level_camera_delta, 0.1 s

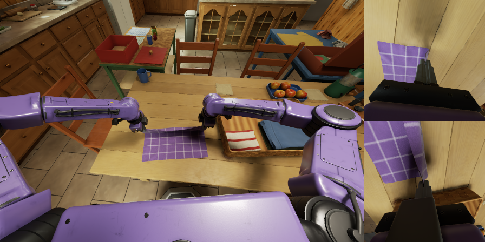R 128 578 365, -1 99 13, -6 -13 99, 2. L -216 579 343, -1 99 12, -6 -12 99, 2. Base. Camera 685, 0 82 57, 100 0 0

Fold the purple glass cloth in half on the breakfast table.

R501503471504500500499 L500503470504500501499 B500500500
